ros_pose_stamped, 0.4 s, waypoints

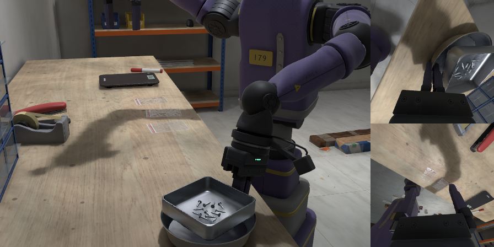R 348 -268 281, 0 0 -100, 0 -100 0, 68. L 521 118 24, 33 -4 -94, 91 -25 32, 3. Camera 1056 356 383, -79 -50 -35, -54 84 0
right_pose: {position: {x: 0.3476, y: -0.2676, z: 0.2811}, orientation: {x: -1.000, y: 0.000, z: 0.001, w: 0.001}}
right_gripper: {position: 0.0680}
left_pose: {position: {x: 0.5208, y: 0.1183, z: 0.0239}, orientation: {x: 0.781, y: 0.602, z: 0.119, w: 0.116}}
left_gripper: {position: 0.0028}

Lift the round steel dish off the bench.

right_pose: {position: {x: 0.3494, y: -0.2631, z: 0.2782}, orientation: {x: -1.000, y: -0.009, z: 0.001, w: 0.001}}
right_gripper: {position: 0.0650}
left_pose: {position: {x: 0.5203, y: 0.1179, z: 0.0299}, orientation: {x: 0.781, y: 0.602, z: 0.119, w: 0.116}}
left_gripper: {position: 0.0003}
